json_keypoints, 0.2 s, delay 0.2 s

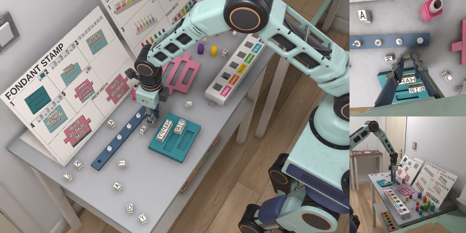R 533 157 33, 0 0 -100, 21 -98 0, 26. Base. Camera 75 722 1156, 30 -45 -84, -83 -55 0
{"arm": {"points": [533.0, 157.0, 152.5, 528.5, 179.2, 32.5, 538.0, 134.1, 32.6]}, "base": [0.0, 0.0, 0.000]}

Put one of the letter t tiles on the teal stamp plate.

{"arm": {"points": [532.7, 156.4, 152.0, 529.7, 171.9, 32.0, 536.4, 140.4, 32.1]}, "base": [-0.2, -0.1, 0.000]}
